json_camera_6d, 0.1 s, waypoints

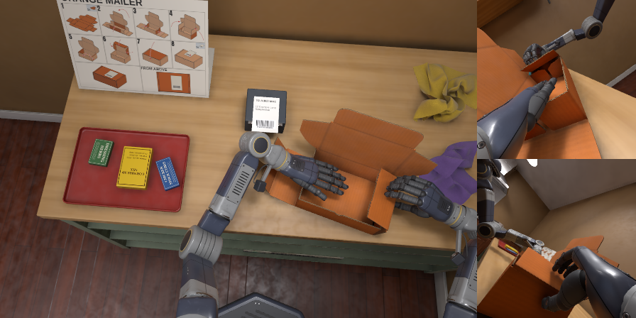R 406 100 1006, -75 -16 64, -49 -52 -70, 53, tips 15 3 125, 21 69 125, 4 72 125, -12 69 122, -28 71 109. L 202 89 1112, 28 52 81, -93 -7 37, 29, tips 56 -104 74, 27 -144 97, 4 -154 102, -18 -145 97, -40 -123 85. Base. Camera 1941, 1 -35 -94
{"right": {"position": [0.406, 0.100, 1.006], "rotation": [-0.447, 0.840, -0.308, -0.488, -0.518, -0.702], "gripper": 0.053, "thumb": [0.015, 0.003, 0.125], "index": [0.021, 0.069, 0.125], "middle": [0.004, 0.072, 0.125], "ring": [-0.012, 0.069, 0.122], "little": [-0.028, 0.071, 0.109]}, "left": {"position": [0.202, 0.089, 1.112], "rotation": [-0.246, 0.854, -0.458, -0.927, -0.070, 0.367], "gripper": 0.029, "thumb": [0.056, -0.104, 0.074], "index": [0.027, -0.144, 0.097], "middle": [0.004, -0.154, 0.102], "ring": [-0.018, -0.145, 0.097], "little": [-0.040, -0.123, 0.085]}, "base": [0.000, 0.000, 0.000]}

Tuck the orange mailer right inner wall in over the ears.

{"right": {"position": [0.406, 0.100, 1.009], "rotation": [-0.447, 0.839, -0.309, -0.502, -0.522, -0.690], "gripper": 0.047, "thumb": [0.015, 0.008, 0.125], "index": [0.021, 0.067, 0.124], "middle": [0.004, 0.071, 0.124], "ring": [-0.012, 0.067, 0.122], "little": [-0.028, 0.070, 0.109]}, "left": {"position": [0.202, 0.093, 1.119], "rotation": [-0.243, 0.839, -0.487, -0.929, -0.058, 0.365], "gripper": 0.029, "thumb": [0.054, -0.104, 0.074], "index": [0.027, -0.144, 0.097], "middle": [0.004, -0.154, 0.102], "ring": [-0.018, -0.144, 0.098], "little": [-0.039, -0.123, 0.085]}, "base": [0.000, 0.000, 0.000]}
